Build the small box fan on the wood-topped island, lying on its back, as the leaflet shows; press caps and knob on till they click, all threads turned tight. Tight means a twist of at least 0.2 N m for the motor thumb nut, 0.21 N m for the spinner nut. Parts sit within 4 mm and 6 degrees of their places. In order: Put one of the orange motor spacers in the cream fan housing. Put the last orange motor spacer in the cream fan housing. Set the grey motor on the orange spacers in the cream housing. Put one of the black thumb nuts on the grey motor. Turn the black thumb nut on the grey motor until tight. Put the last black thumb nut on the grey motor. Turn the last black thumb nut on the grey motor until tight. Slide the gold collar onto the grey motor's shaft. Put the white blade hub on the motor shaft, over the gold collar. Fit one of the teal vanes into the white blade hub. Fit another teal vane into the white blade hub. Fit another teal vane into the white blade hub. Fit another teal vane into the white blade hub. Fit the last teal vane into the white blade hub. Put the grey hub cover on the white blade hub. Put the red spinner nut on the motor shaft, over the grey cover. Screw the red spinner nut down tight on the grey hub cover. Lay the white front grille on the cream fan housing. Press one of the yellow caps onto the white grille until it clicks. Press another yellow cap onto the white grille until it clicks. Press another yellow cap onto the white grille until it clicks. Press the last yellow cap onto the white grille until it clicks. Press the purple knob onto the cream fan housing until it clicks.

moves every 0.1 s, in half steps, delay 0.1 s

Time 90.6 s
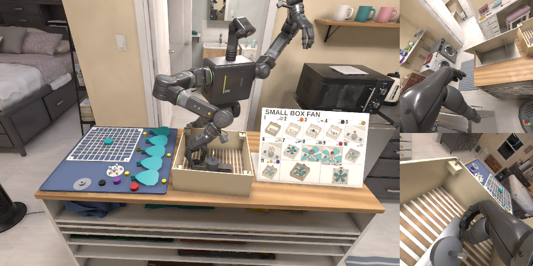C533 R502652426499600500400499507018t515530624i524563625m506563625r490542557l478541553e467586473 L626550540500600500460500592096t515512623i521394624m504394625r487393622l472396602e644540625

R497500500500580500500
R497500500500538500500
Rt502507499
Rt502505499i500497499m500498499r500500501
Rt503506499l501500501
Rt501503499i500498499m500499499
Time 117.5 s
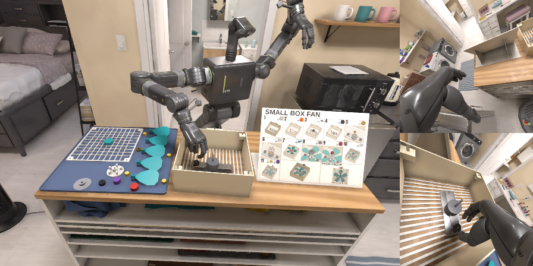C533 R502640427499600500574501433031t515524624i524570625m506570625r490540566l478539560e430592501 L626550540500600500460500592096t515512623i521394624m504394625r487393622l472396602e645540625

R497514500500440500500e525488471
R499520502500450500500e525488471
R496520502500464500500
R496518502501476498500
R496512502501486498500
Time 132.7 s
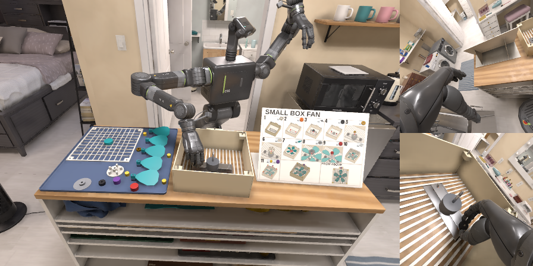C533 R502652426500600499538499407021t515528624i523565625m506564626r490540566l479539560e431595500 L626550540500600500460500592096t515512623i521394624m504394625r487393622l472396602e645540625

Rt500501500i500499500m500499500
Rt501506499i500498499m500498499r500500499l500500499
Rt501508498m500498498r500500497l501500497
Rt501509498i500496499m500496498
Rt500507498m500495498r500500497l501500497
R499500502500502500500i499495499r500500497l500500497
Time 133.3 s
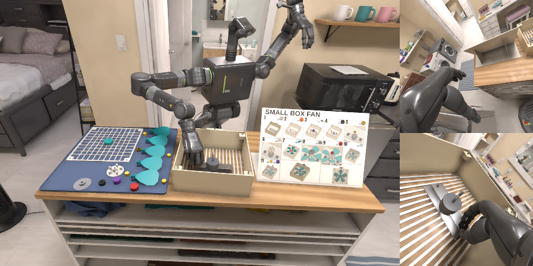C533 R502652426500600499538499407019t515529624i524564625m506563625r490540563l479539557e431595500 L626550540500600500460500592096t515512623i521394624m504394625r487393622l472396602e645540625

R497500503502530501500
R497500503502564501500i499496499r500500497l500501498
R496502502500594500500
R496502502500610500500
R497502500500618500500t502506499r500501499l500501499
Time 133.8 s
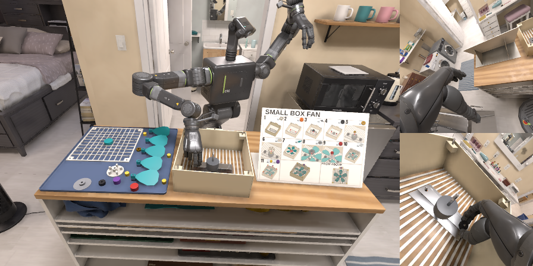C533 R502652426500600500504500400018t514530624i524563626m506563625r490540559l479540554e434593496 L626550540500600500460500592096t515512623i521394624m504394625r487393622l472396602e645540625

R497502500502622501500
R499500502500620503500e604478424
R499500502500620503500t503507499m500497499r500501499l500501499
R499500502500618503500e602492441
R497502503500618500500t505506499e595496453
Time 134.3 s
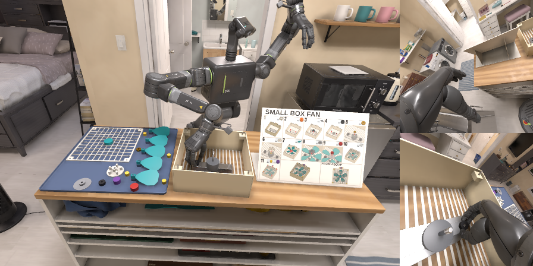C533 R502652426499600500413500451018t512529624i524562625m506562625r490542558l478541552e458588477 L626550540500600500460500592096t515512623i521394624m504394625r487393622l472396602e645540625

R497502500500618500500t506507499e595488458
R498502499500620500500t508507499i499496499e594484466
R498502496500602500500e578486475
R497502495500560500500i499494498m500499500
R497502497
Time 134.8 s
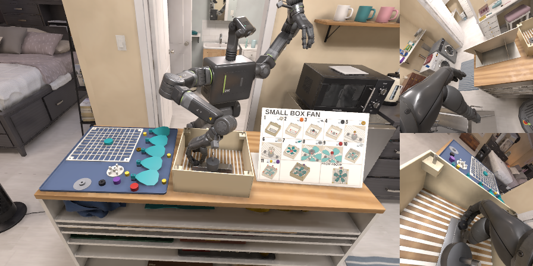C533 R502652426499600501408499538017t512530624i524563626m506562625r490542558l478542552e474585471 L626550540500600500460500592096t515512623i521394624m504394625r487393622l472396602e645540625

R496502499
R496502499498500499500
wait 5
Rt504503499i499497499m500498499
Rt501500500i500499500m500499500
Rt500499500i500501500m500501500
Rt500498500i500502500m500502500
Rt501498500i500502500m500503500
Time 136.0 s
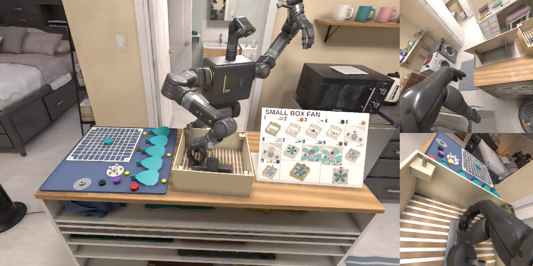C533 R502652426499600501409499542019t511529624i525564626m506563625r490542558l478542552e474585471 L626550540500600500460500592096t515512623i521394624m504394625r487393622l472396602e645540625

Rt501497500i500503500m500503500
Rt502494501i500504500m500505500r500500502l500499502
Rt503494501r500499504l500498504
Rt504494501i499502500r500499503l500500503
Rt504495501r500500502l501499504
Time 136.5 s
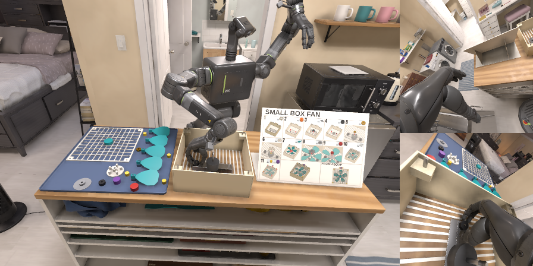C533 R502652426500600501409499542029t513525624i524569626m506569625r490541561l478540555e474585471 L626550540500600500460500592096t515512623i521394624m504394625r487393622l472396602e645540625

Rr500500502l501499503
Rt503497500l501499503
R497500500500480500500t502498500r500500502
R497496500500440500500r500500502
R496494502500402500500t500499500r500500502l500500501e464478517
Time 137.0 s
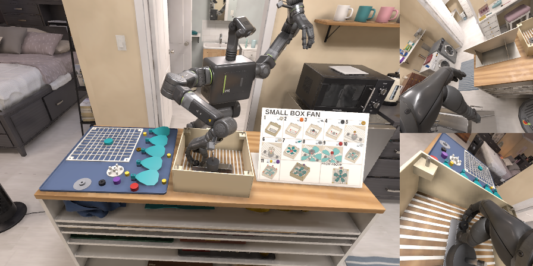C533 R502652425500600501406499534032t517522624i523569626m506569625r490541564l479539559e473585471 L626550540500600500460500592096t515512623i521394624m504394625r487393622l472396602e645540625

R496496502500384500500t499502500
R495498503500384500500t498503500r500499501e438480531
R497500503500384497500
R497500503500382497500e418516542
R496500502500382500500
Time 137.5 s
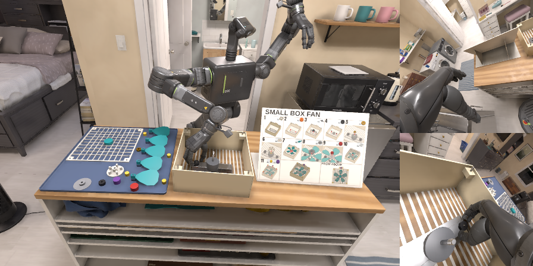C533 R502651426500600501423500436030t515524625i523569626m506569625r490540566l479539560e454582481 L626550540500600500460500592096t515512623i521394624m504394625r487393622l472396602e645540625

R496500502498382499500
R496500502498382499500
R496500502500386497500
R496498499500392497500
R496498499500400497500e466516539
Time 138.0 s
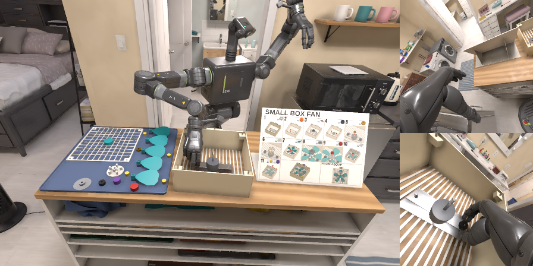C533 R502651426499600501500501400030t515524625i523569626m506569625r490540566l479539560e437590493 L626550540500600500460500592096t515512623i521394624m504394625r487393622l472396602e645541625

R496500499500408497500
R496500499500414497500
R494500498500418497500
R494502498500418497500
R496502499500416497500e518510476 Le506504500
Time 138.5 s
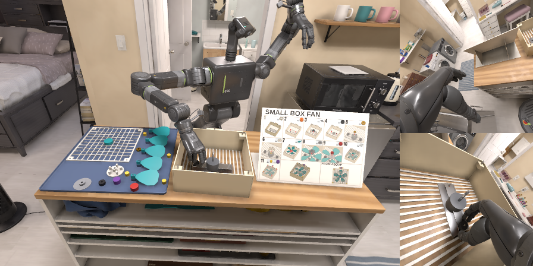C533 R502651426499600500568501426030t515524625i523569626m506569625r490540566l479539560e431594500 L626550540500600500460500592096t515512623i521394624m504394625r487393622l472396602e645540625

R497504500498426499500
R499502502498456499500
R497500500
hold
hold
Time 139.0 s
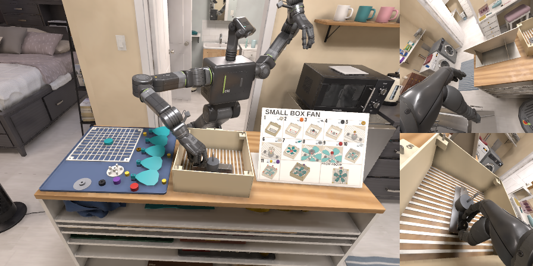C533 R502651425500600500591500459030t515524625i523569626m506569625r490540566l479539560e433596497 L626550540500600500460500592096t515512623i521394624m504394625r487393622l472396602e645540625

Rt500502500i500498500m500498500
Rt500505500i500494500m500495500
Rt500505500m500495500
Rt500505500i500494500m500495500
Rt499500500i500499500m500495500
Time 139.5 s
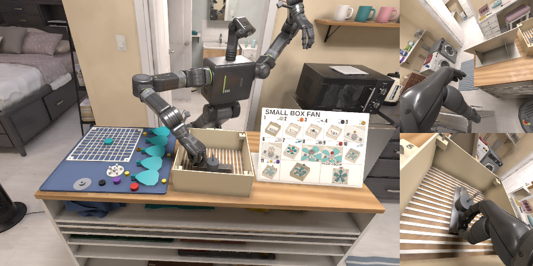C533 R502651425500600500591500458021t515528625i524564626m506564626r490540566l479539560e433596497 L626550540500600500460500592096t515512623i521394624m504394625r487393622l472396602e645540625

Rm500495500
Rt500505499i500496499m500498499
Rt501515496i499492498m500496497r500501498l500500498
Rt502519494i499490497m500493496r500500497l501500497
Rr500500497
Ri498490497r500500497l501501497
R497500503t503516495r500500497
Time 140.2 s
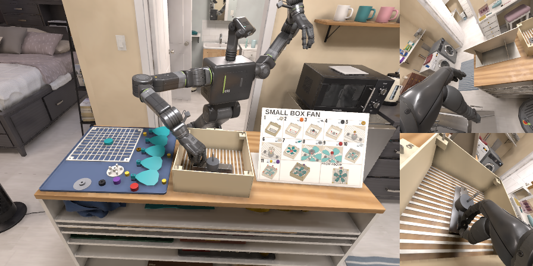C533 R501652425500600500591500459017t515530624i524563626m506562625r490540563l479539557e433596497 L626550540500600500460500592096t515512623i521394624m504394625r487393622l472396602e645540625

Rr500500497l500500498
R496500502500514500500r500500497l500500498
R496500502500534500500t503518495i498489497m499492497l500500498
R496500502500546500500t503516495i499490497m499493497r500501498l500501498
R497500500500548500500t505519494i498489496m499491496l500501498
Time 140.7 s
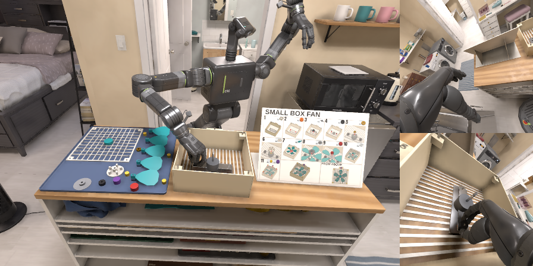C533 R502652425500600500587500450017t514530624i524563626m506563625r491540559l479540553e432596498 L626550540500600500460500592096t515512623i521394624m504394625r487393622l472396602e645540625

R496500499500548500500t506521493i498488496m500489495r499501499
R496500499500548500500t507523492m500488495r499501499l500501499
R496500499500548500500
R496500502500548500500r500501499
R496500502500548500500t508523492r500501499
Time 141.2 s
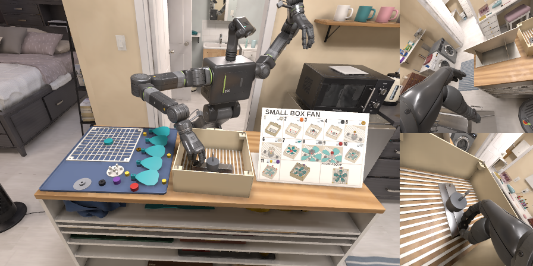C533 R502652426500600500561500421017t513530624i524562625m507563625r490542557l478542551e430596500 L626550540500600500460500592096t515512623i521394624m504394625r487393622l472396602e644540625

R494500500500548500500
R494500500500548500500
R494500500500548500500
R496500499500550500500
R496500499500548500500t510522493i497488496r500501500
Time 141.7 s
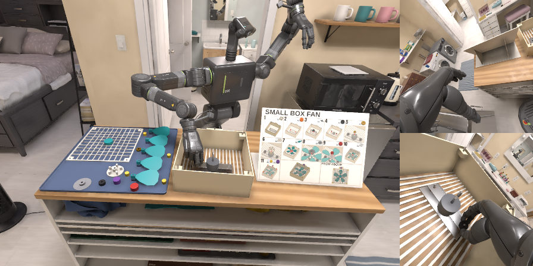C533 R502652426500600500526500404016t512531624i525561625m506563625r490542556l478542551e431596499 L626550540500600500460500592096t515512623i521394624m504394625r487393622l472396602e644540625

R494500500502540501500
R494500500502528501500
R494500500502520501500t512523492
R494500500500518500500
R494500500500518500500
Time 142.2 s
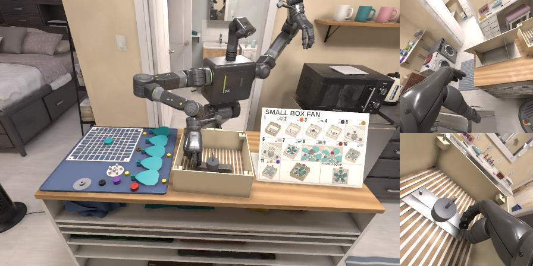C533 R502651426500600500499500400015t512531624i525560625m506563625r490543556l478542551e434595495 L626550540500600500460500592096t515512623i521394624m504394625r487393622l472396602e644540625

R494500500500516500500
R493500499502516501500
R493500499502518501500t513523491m499487494e520488480
R496500502500498500500
hold
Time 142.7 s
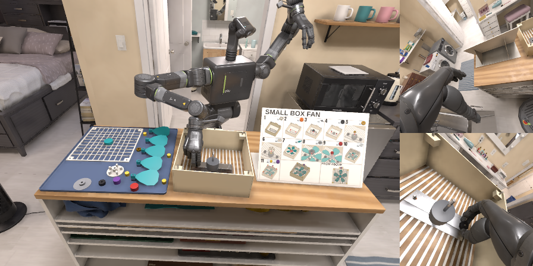C533 R502651426500600500485500401015t512531624i525560625m506563625r490543556l478542551e436594493 L626550540500600500460500592096t515512623i521394624m504394625r487393622l472396602e644540625

R496500502t514523492i496489496
hold
hold
Rt509519494i497491497m500490496
R496500502503502500500t504507498i499496499m500496499
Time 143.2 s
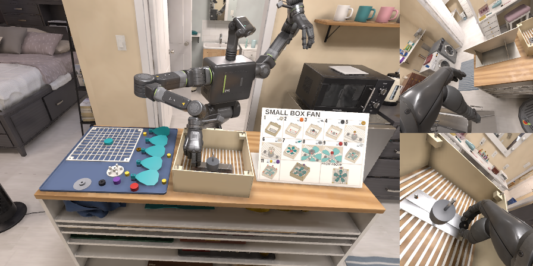C533 R502651426500600499490499400016t515531624i525560625m506563625r490543556l478542551e436594494 L626550540500600500460500592096t515512623i521394624m504394625r487393622l472396602e645540625

Rt499500500i500501500m500501500
R496496502t500499500i500501500
R494480500t500498500i500502500m500501500
R494458500t501498500i500502500m500502500
R490426499t501496499i500505499m500505499r500500501l500500501
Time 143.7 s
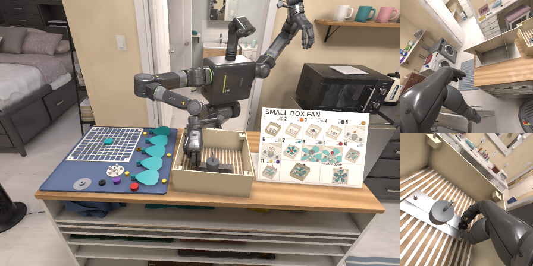C533 R502648426500600500489500401021t515528624i525563626m506565626r490543556l478542551e436593494 L626550540500600500460500592096t515512623i521394624m504394625r487393622l472396602e645540625

R481402497500502500500t500495500i499507500m500505500r500498503l501498503
R455392487500506500500t500496500r500499503l500499503
R428400479500510500500r500498506l500498505
R396428470501514498500l500499504
R376460466501516498500r500500504l500500503
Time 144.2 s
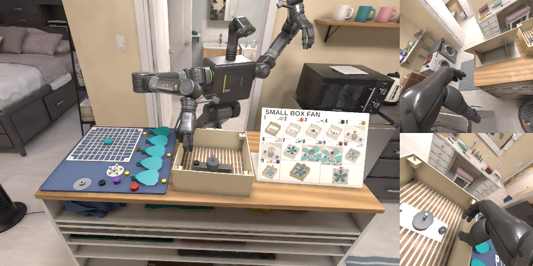C533 R492627423500600500484500401032t515523624i524570626m506570626r490541562l478540556e434591497 L626550540500600500460500592096t515512623i521394624m504394625r487393622l472396602e645540625

R363494462500518500500r500500502l501500502
R358512458499518502500r500500502
R360526460499518502500
R360530460500518500500r500500501l500500501
R360532460500520500500
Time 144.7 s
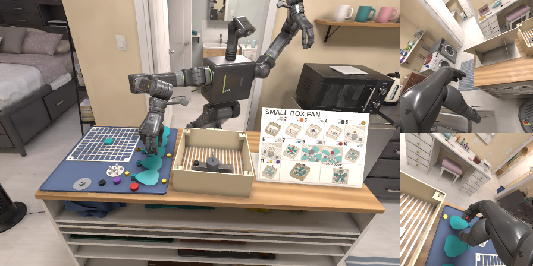C533 R457627412500600501469501405032t515523624i524570626m506570626r490541565l479539559e427596505 L626550540500600500460500592096t515512623i521394624m504394625r487393622l472396602e645540625

R360532460499520502500
R361532461499520502500
R361534461499518502500
R371536462497518500500e518490473 Le505506497
R384542465497516500500
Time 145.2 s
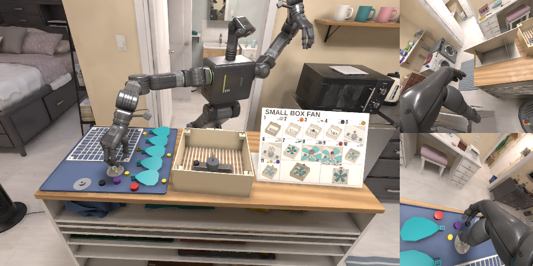C533 R426634404501600501456501410032t515523624i524570626m506570626r490541566l479539559e427597505 L626550540500600500460500592096t515512623i521394624m504394625r487393622l472396602e645540625

R412550473499512502500
R441560483499508502500
R470558489
R484546497
R494526500
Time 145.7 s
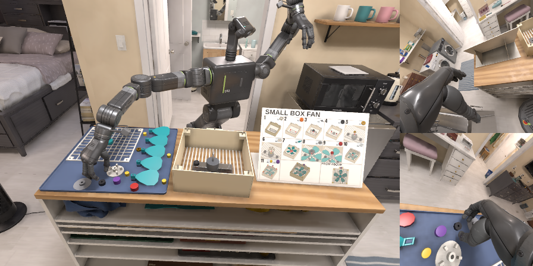C533 R410647399500600501449501414032t515523624i524570626m506570626r490541566l479539559e431597499 L626550540500600500460500592096t515512623i521394624m504394625r487393622l472396602e645540625

hold
R498502499
hold
hold
R498508499
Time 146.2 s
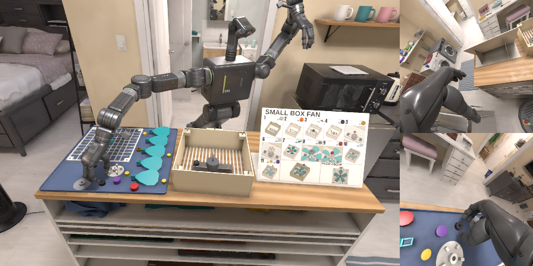C533 R410649399500600500449500414032t515523624i524570626m506570626r490541566l479539559e431597499 L626550540500600500460500592096t515512623i521394624m504394625r487393622l472396602e645540625

R500516497
R500526497
R500528497
R498526499
R497522500
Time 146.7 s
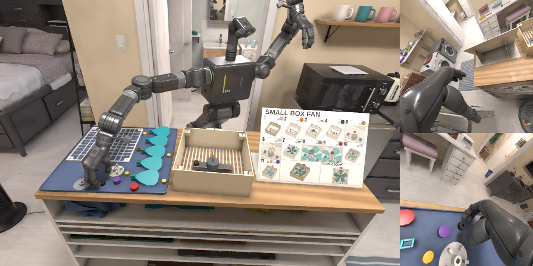C533 R411654398500600500449500414032t515523624i524570626m506570626r490541566l479539559e432598498 L626550540500600500460500592096t515512623i521394624m504394625r487393622l472396602e645540625

hold
R497506500
R497502500
hold
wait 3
R496502499
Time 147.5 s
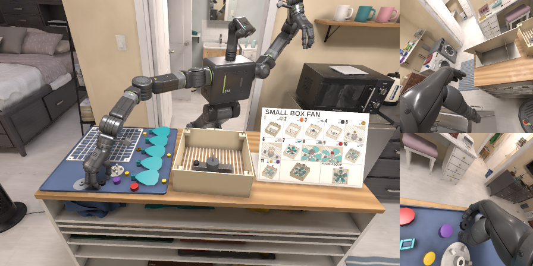C533 R411656398500600500449500414032t515523624i524570626m506570626r490541566l479539559e432599497 L626550540500600500460500592096t515512623i521394624m504394625r487393622l472396602e645540625

hold
Rm501500500
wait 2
Rt500505500i500494500m500495500
hold
Ri500493500m500494500
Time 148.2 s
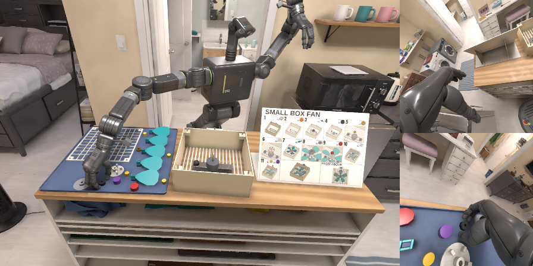C533 R410656398500600500449500414030t515524624i524569626m507569626r490541566l479539559e433599497 L626550540500600500460500592096t515512623i521394624m504394625r487393622l472396602e645540625

Rt500504500i499493499m500494499
Rt500504500i499493499m500494499
Rt500499500i500494500m500500499
Rt500503499i500499500m500498499
Rt501509498i499498499m499496499r500500499l500500499
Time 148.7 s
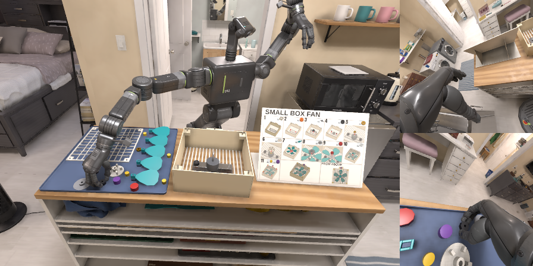C533 R410656398500600500449500414019t515527625i524560626m507563626r490541566l479539559e433599497 L626550540500600500460500592096t515512623i521394624m504394625r487393622l472396602e645540625

Rt501514496i499496498m499494498r500500497l501500497
Rt501514497i499494498m500493498
Rr500500497l501501497
Ri499494498m500492497r500500497
Rl500500498
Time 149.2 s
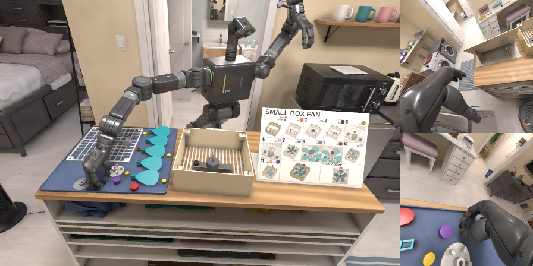C533 R410656398500600500449500414017t516529624i524560625m507563626r490541562l479540556e433599497 L626550540500600500460500592096t515512623i521394624m504394625r487393622l472396602e645540625

Rt500513496r500500497l500500498
hold
R499498502r500501497l500501498
R499486502500498500500
R503468503500496500500
R517448505500488500500r499501498l500501498
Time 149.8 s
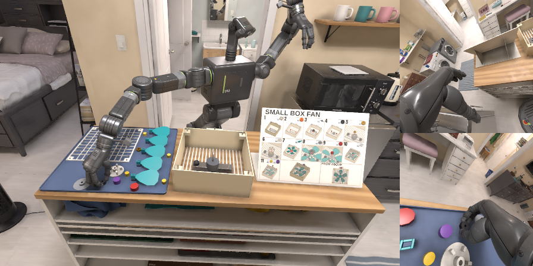C533 R411655398500600500449500414017t515529624i524560625m506563625r490541558l479541552e432599497 L626550540500600500460500592096t515512623i521394624m504394625r487393622l472396602e645540625

R536434508500476500500
R565434514500458500500
R586444520500442500500
R605452523501430498500
R612456524500426497500
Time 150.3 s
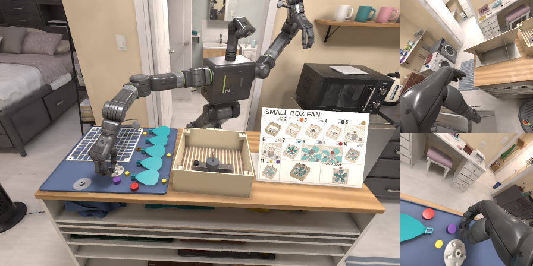C533 R422641400499600500472500404017t515529624i524560625m506563625r490542556l478542551e428597503 L626550540500600500460500592096t515512623i521394624m504394625r487393622l472396602e645540625

R615460524500426497500
R615460524501426498500
R616460525501424498500e514482481 Le504502495
R616460525501424498500e520476475
R614462525500426497500
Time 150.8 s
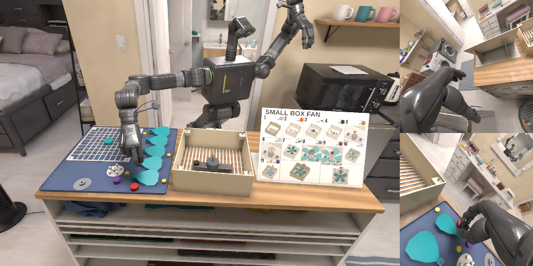C533 R450631406499600500533500406017t515529624i524560625m506563625r490542556l478542551e428596504 L626550540500600500460500592096t515512623i521394624m504394625r487393622l472396602e645540625

R615464524501424498500
R614472525501426498500
R615480524501426498500
R614492525501426498500e553480446
R614500525501426498500e560478444
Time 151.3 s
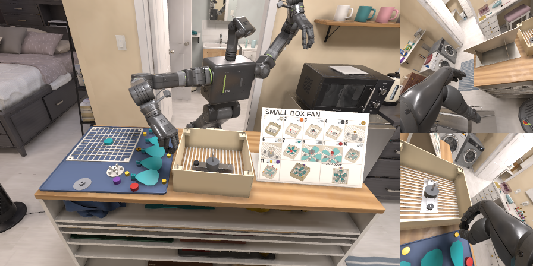C533 R478623411499600500582500442017t515529624i524560625m506563625r490542556l478542551e435592495 L626550540500600500460500592096t515512623i521394624m504394625r487393622l472396602e644540625

R611506525501426498500
R612510524500428497500
R614514525500426497500
R614516525500426500500
R614520525500426500500e608494441
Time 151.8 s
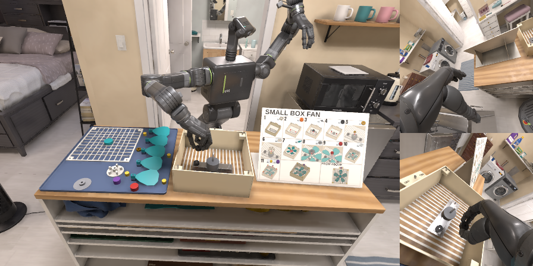C533 R509625417500600500600500507017t515529624i524560625m506563625r490542556l478542551e454589479 L626550540500600500460500592096t515512623i521394624m504394625r487393622l472396602e644540625

R609530524500430500500e614498446
R596550523501436498500
R581570520501446498500
R555576513500464497500
R532574509498478499500
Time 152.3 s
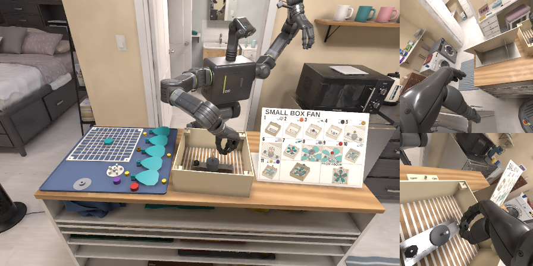C533 R532634421500600501584500554017t515529624i524560625m506563625r490542556l478542551e472591470 L626550540500600500460500592096t515512623i521394624m504394625r487393622l472396602e644540625

R512560505500490500500
R505542504500494500500
R500522503
Rt499512496r500501500
hold
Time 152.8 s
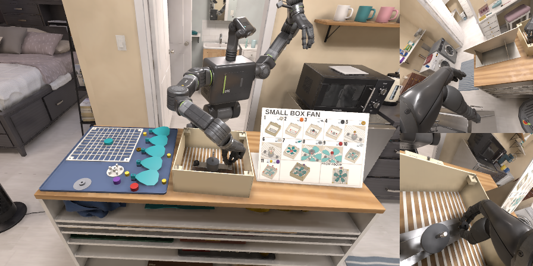C533 R537647422500600501577500563017t515529624i524560625m506563625r490542556l478542551e478598468 L626550540500600500460500592096t515512623i521394624m504394625r487393622l472396602e644540625

hold
hold
hold
hold
R497498503
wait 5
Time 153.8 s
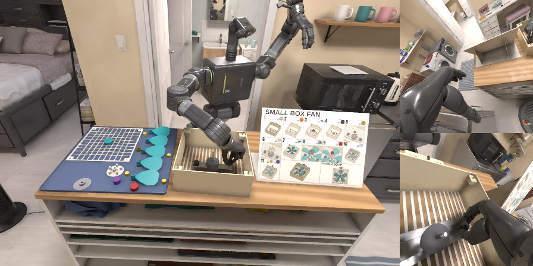C533 R537647423500600500578500563017t514529624i524560625m506563625r490543556l478542551e477598468 L626550540500600500460500592096t515512623i521394624m504394625r487393622l472396602e644540625

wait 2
R496502505
R495506506
R493508505t501513497e508496499
R495510503
R499508502
R499512502
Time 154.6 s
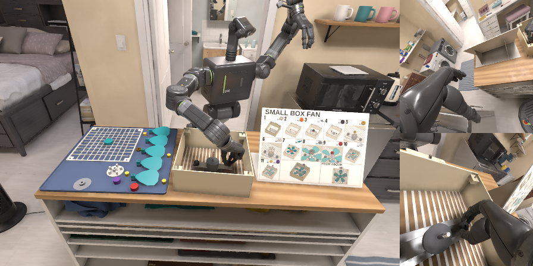C533 R536649423500600500578500563017t515529624i524560625m506563625r490543556l478542551e477597469 L626550540500600500460500592096t515512623i521394624m504394625r487393622l472396602e644540625

R499512502
R496512502
R496512502
R496510502
hold
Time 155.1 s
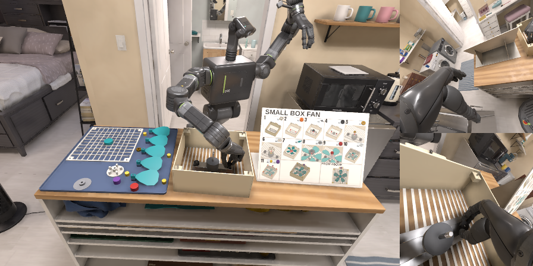C533 R537651423500600500578499563017t515529624i524560625m506563625r490543556l478542551e477598469 L626550540500600500460500592096t515512623i521394624m504394625r487393622l472396602e644540625

R497500500
hold
hold
hold
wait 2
R499500502500546500500t500511497m500493497
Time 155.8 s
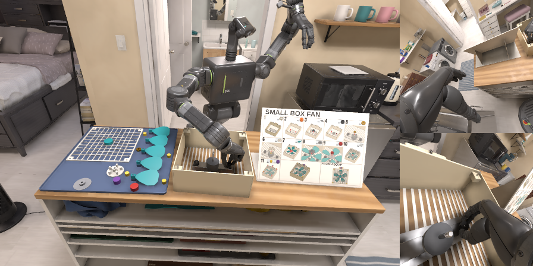C533 R537651423500600500577500563017t515529624i524560625m506563625r490543556l478542551e477599469 L626550540500600500460500592096t515512623i521394624m504394625r487393622l472396602e644540625

R500500500499590502500t500510498i499495499m500494498
R498500499500618500500t499509498i499496499e396484539
R498500499498618499500t499508498m500495498
R498500499500608497500e440460532
R498502499498594499500
